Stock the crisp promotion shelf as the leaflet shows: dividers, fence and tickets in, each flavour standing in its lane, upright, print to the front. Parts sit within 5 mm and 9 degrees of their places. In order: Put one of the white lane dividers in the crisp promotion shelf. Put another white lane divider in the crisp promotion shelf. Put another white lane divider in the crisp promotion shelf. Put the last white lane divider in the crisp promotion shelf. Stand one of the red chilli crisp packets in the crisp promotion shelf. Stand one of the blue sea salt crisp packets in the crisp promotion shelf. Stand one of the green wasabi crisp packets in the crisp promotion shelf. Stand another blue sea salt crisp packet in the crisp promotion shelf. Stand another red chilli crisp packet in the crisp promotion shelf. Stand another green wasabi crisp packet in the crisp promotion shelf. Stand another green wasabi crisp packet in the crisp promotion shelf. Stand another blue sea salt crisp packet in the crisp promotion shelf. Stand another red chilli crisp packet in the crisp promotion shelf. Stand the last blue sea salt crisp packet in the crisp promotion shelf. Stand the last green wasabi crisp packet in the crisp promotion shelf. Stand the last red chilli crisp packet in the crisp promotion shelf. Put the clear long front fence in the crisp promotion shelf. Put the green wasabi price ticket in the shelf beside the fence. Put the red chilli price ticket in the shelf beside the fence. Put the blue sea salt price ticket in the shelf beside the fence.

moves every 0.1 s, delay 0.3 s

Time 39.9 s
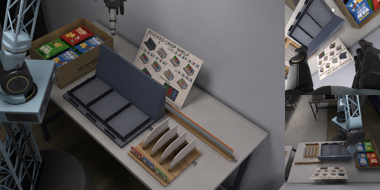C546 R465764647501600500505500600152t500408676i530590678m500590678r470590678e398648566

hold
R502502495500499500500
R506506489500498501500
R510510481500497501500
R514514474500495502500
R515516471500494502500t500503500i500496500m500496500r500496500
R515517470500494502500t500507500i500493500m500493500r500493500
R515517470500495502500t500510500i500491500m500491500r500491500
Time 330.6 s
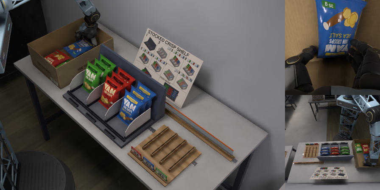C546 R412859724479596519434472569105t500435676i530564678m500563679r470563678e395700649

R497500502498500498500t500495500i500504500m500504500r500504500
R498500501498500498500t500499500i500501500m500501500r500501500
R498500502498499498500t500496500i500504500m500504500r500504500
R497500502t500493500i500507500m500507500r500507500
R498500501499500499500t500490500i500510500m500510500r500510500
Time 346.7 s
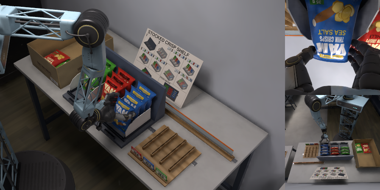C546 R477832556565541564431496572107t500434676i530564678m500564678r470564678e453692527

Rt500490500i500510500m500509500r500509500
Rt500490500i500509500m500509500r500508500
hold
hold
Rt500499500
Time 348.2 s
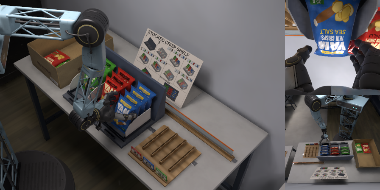C546 R477831556565541564431496572132t500421676i530576679m500576678r470576679e453692527

R494495495
R488489489
R481482483
R477478483501501501500
R473479493502501505500
R468482505504501509500t500502500i500500499m500498500
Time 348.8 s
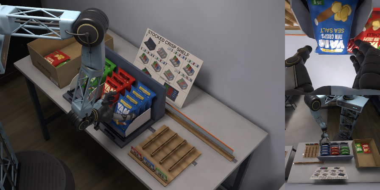C546 R474829554565541564431496572132t500421676i530576679m500576678r470576679e453690526

R461481518507503515500t500506500i500496500m500495500r500496500
R455480527509504520500t500509500i500493500m500492500r500493500
R454481535510503523500t500511500i500490500m500490500r500490500
R456483541511502525500i500490500m500495500r500491500
R459486545509501526500t500506500i500496500m500495500r500496500
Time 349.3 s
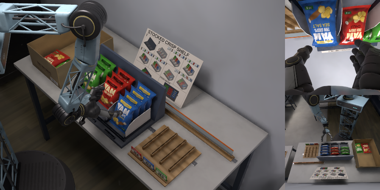C546 R457818553561546564435482574128t500423676i530575678m500575678r470575679e452679524

R462489548507499525500t500501500i500501500m500499500r500501500
R464492552504497524500t500497500i500498500m500497500r500499500
R466494553500496523500i500499500r500500499
R468496554494494520500t500501500i500497500r500497500
R469498555490492517500i500499500r500501500e484466558
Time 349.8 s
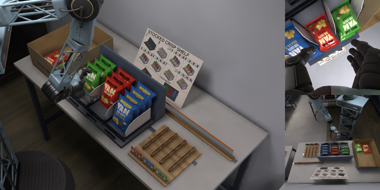C546 R434810575541558570456445571109t500433676i530566678m500565678r470565679e450665533

R472500552488491513500t500506500i500498500m500497500r500499500e482467554
R474500547487491509500t500503500i500499500m500499500r500499500e478469556
R476501542486491506500t500502500i500499500m500498500
R478502539486490504500t500499500m500501500
R480503537486490503500t500500499
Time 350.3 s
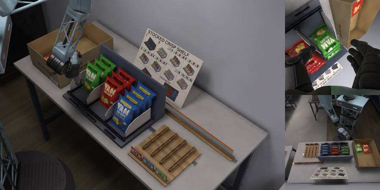C546 R416809604512575565469440574107t500433676i530564678m500563678r470564678e444648561

R481504535486490501500
R481504532487491500500
R481505531488491499500
R481506530488490498500t500500501
R482506529489491497500
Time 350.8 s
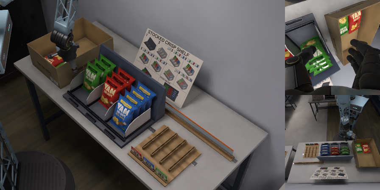C546 R405811624497588547461456581105t500435676i530563678m500563678r470563678e428636593

R482506528490491497500
R482507527490491497500
R483508526490491496500
R482509527491491495500
R480510529491492495500
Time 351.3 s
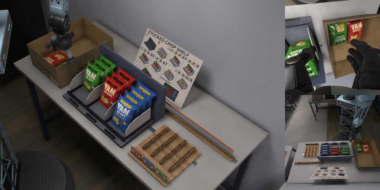C546 R393815642493597524444477579105t500435676i530563678m500563678r470563678e407633619

R480510528491492496500
R485509522493493496500
R489507516496495497500
R493504509498497498500
R498502503
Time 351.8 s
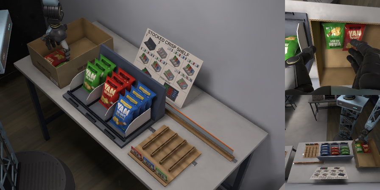C546 R383820657498600505430495572105t500435676i530563678m500563678r470563678e383636640

hold
R500500500500500500500
hold
hold
hold
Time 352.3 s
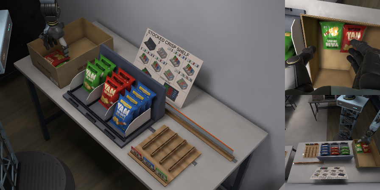C546 R380822662501600501427500568105t500435676i530563678m500563678r470563678e375639645

hold
R502508502500500501500
R505518507500499501500
R510531512500498502500
R512541516501497503500
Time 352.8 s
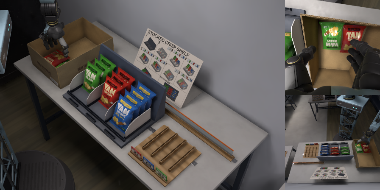C546 R380822662501600501427500568105t500435676i530563678m500563678r470563678e375639646

R514547518501497504500
R514547518501497503500
R508540512501498502500
R502531505
R500523501
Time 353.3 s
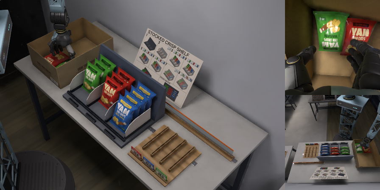C546 R386843670495600500424496565105t500435676i530563678m500563678r470563678e388658648

R500517500
R499510500
Rt500498500i500502500m500502500r500502500
Rt500497500i500503500m500503500
R498499501t500498500i500502500m500502500
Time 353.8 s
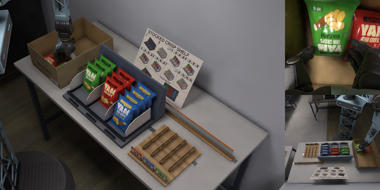C546 R388857672494600501423495564105t500435676i530563678m500563678r470563678e393675649

R497500502t500496500i500504500m500504500r500504500
R497500502t500499500i500501500m500501500r500501500
R498500501t500496500i500504500m500504500r500504500
R498500501t500499500i500501500m500501500r500501500
R498500502t500496500i500505500m500504500r500504500
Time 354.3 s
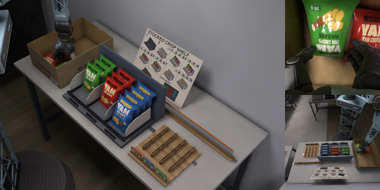C546 R387857673494600501423495564111t500432676i530566678m500566678r470566678e392676650

R497500502t500499500i500502500m500501500r500501500
R497500501t500496500i500505500m500504500r500504500
R498500501t500493500i500508500m500507500r500507500
Rt500493499i500509499
R500499500t500499499i500504499m500501500r500501499
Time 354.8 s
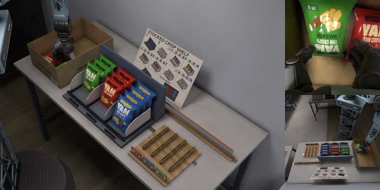C546 R386857674494600501423495564117t500429676i530569678m500569678r470569679e391676650

R501497499503500503500t500500499i500502499m500499499r500500499
R503495497505500506500m500500499
R507496494t500499500i500500499m500502500r500502500
R508499492500500500500t500498500i500499500
R505502492498499498500m500502500r500502500
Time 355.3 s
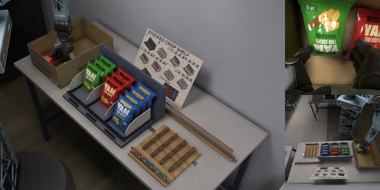C546 R385857674492600504423491563125t500425676i530576678m500573678r470573678e393675649

R506502492498499497500
R506501494
hold
hold
R500500500
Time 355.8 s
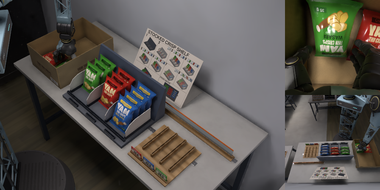C546 R389857670492600503422492562129t500423676i530576678m500575678r470575678e397675646

hold
hold
hold
R500497500498500498500t500504500i500495500m500496500r500496500
R500493501497501497500t500508500i500492500m500492500r500493500
R500491502497501497500t500511500i500489500m500490500r500490500
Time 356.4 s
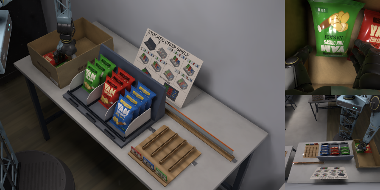C546 R389857670492600503422492563130t500423676i530576678m500576678r470575678e397675646

R500491501497500496500t500509500i500494500m500494500r500495500
R501492500497500496500i500494500m500494500r500495500
R500492501497500496500t500496501i500498501m500498501r500498501
R500494501497500496500t500499501i500495501m500496501r500496501
R500498501497500497500t500499500i500499500m500498500r500497500
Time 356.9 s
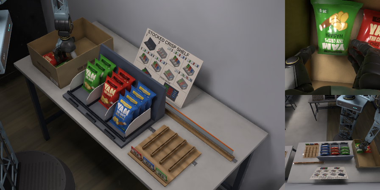C546 R390853670498600498423499563110t500433676i530566678m500566678r470567678e389671650

R501504500498500498500t500504500
R501509499i500499500r500501500
R501510499t500506500i500497500m500498500r500499500
R500510499t500502500i500501500m500501500r500500499
R500510499i500501500m500501500r500499500
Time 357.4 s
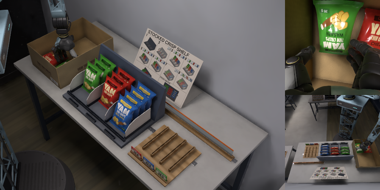C546 R390852671503600494423506563106t500432676i530562678m500562678r470562678e381670654

R500509499m500501500
R500505499
R500502499t500501500i500499500m500499500r500499500
R502500497t500503500i500498500m500498500
R505500496t500501500i500499500m500499500
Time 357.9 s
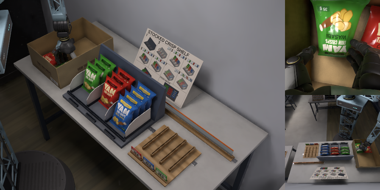C546 R390858670503600494423506563104t500435676i530562678m500562678r470562678e380675656

R504500497m500499500
Rt500499500i500501500m500501500r500501500
R499498499501500501500
R499497500503500504500t500498500i500502500m500502500r500502500
R500496500504500505500i500502500
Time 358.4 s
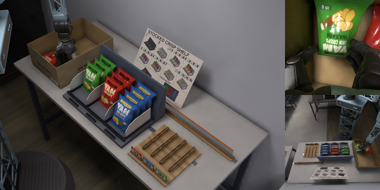C546 R391858669503600494423506563102t500436676i530561678m500562678r470561678e382676655

R501496500504500505500
R499498500t500496500i500504500m500503500r500504500
R498500500500499500500t500498499i500501500m500501500r500501500
R498501500499499498500t500495499i500504500m500504500r500504500
R497501500499499498500t500499500i500501500m500501500r500501500
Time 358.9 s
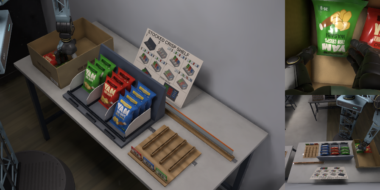C546 R391856669497600499423498564106t500435676i530564678m500564678r470563678e391674650

R497501499498499498500t500496500i500504500m500504500r500504500
R499501499t500494500i500506500m500506500r500506500
R499501500499500499500
hold
hold
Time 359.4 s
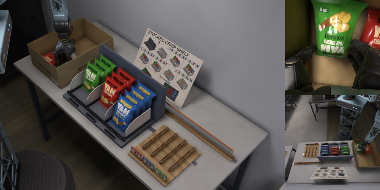C546 R390857669499600497422501562114t500430676i530568678m500567678r470567678e387674652

hold
hold
R500505500501500500500
R500510499501501500500
R500512499501502500500
R500511500502501501500
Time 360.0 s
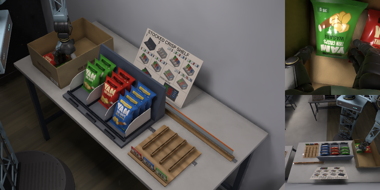C546 R390857669500600496422502562123t500426676i530572678m500572678r470572678e385675653

R500510500502501501500
R500510499t500502500i500498500m500499500r500499500
R499507500501501500500m500498500r500498500
R499502501t500504500m500499500r500499500
R499501501i500496500m500496500r500496500
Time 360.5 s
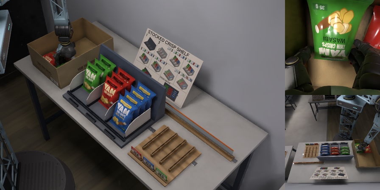C546 R390863669499600499423500564123t500426676i530572678m500572678r470572678e387680653

R499501501t500502501i500499500m500499500r500499500
R498501501t500506501i500497500m500497500r500497500
R498501501t500509502i500496501m500496501r500495501
R498501501t500509501
R498501501t500509501
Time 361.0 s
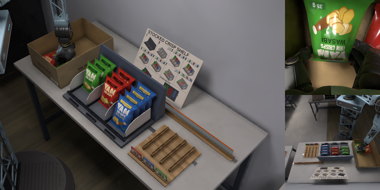C546 R389864670499600500424499565118t500428676i530569678m500569678r470570678e386682654

R499501501i500498500m500497500r500496500
R499501501t500506500i500498500
R498500501i500498500r500497500
R498500501t500506500i500497500m500497500r500497500
R499499501t500505500i500497500m500497500r500497500
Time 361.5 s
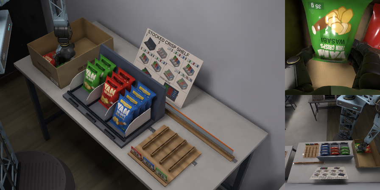C546 R388864670499600500424499565108t500434677i530565679m500565679r470566679e385681654

R499499501t500505500i500497500m500497500r500497500
R499499501t500505500i500497500m500497500r500496500
R498499501t500505500i500496500m500497500
Rm500497500r500496500
R500499500t500505500i500496500m500496500
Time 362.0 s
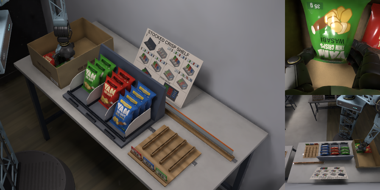C546 R388864671499600500424499565099t500439677i530562679m500562679r470562678e385681654

Rr500496500
Rt500505500i500496500m500496500
Rr500496500
Rt500505500i500496500m500496500r500496500
Ri500496500r500496500
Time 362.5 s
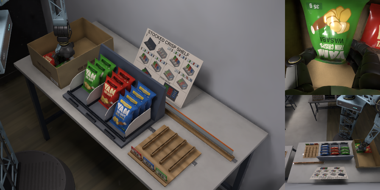C546 R387864671499600500424499565091t500443676i530558679m500558679r470558678e385681654

Rt500506499i500495499m500495499r500495500
Rt500506499i500495499m500495499r500495500
Ri500495500m500495500
Ri500496500m500496500r500496500
Ri500496500
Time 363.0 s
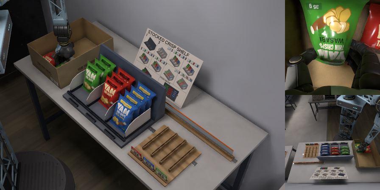C546 R387864671499600500424499565084t500447676i530554678m500554678r470554678e385681654

R500499500t500501500
R500493500
R500485499
R500475499
R499466500t500501500i500499500
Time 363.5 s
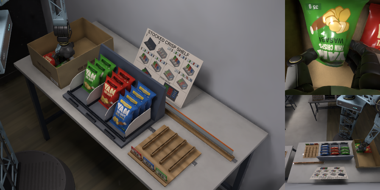C546 R387863671499600500424499565077t500449676i530550678m500550678r470550678e385681654

R499457500
R500451500
R500448500500500499500m500499500
R500449500
R500454500
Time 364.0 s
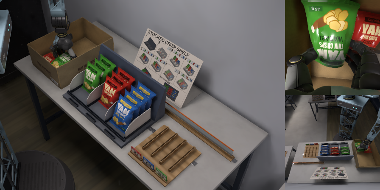C546 R387846671499600500424499565078t500449676i530550678m500550678r470550678e384666652

R501462500
R500473500
R499482500t500501500
R500491500500500500500
R501497500
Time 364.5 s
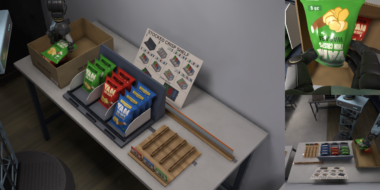C546 R387821671500600501424500565078t500449676i530550678m500550678r470550678e382642644

hold
R500500500
Rt500501500
hold
hold
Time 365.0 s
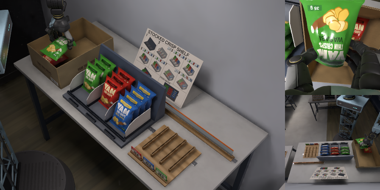C546 R387818671500600501424500565078t500449676i530550678m500550678r470550678e382637641

hold
hold
hold
hold
hold
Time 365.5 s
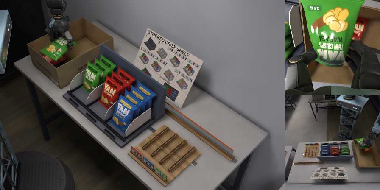C546 R387818671500600501424500565078t500449676i530550678m500550678r470550678e382638641

R502494497503499500500
R505488493507498499500
R510483485513496497500
R513481480518495497500e496480489
R515481479521495496500e507485486
R516484478522495495500t500501500e521494483
